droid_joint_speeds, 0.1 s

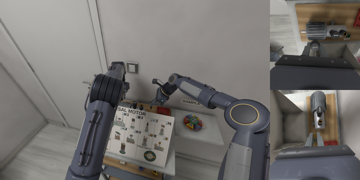R joints -5 54 25 64 -12 62 -65, 580 43 207, -1 50 -87, 100 1 -1, 13. L joints -25 50 -51 64 18 74 158, 587 255 207, 0 0 -100, -10 -100 0, 30. Torso joints 584. Base. Camera 56 21 747, 74 19 -64, 25 -97 0

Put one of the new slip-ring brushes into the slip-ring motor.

[-0.37, 0.50, -0.06, -0.73, -0.06, 0.17, 0.13, 1.00, 0.00, 0.00, 0.00, 0.01, 0.00, 0.00, 0.00, 1.00, 0.000, 0.000, 0.000, 0.00]
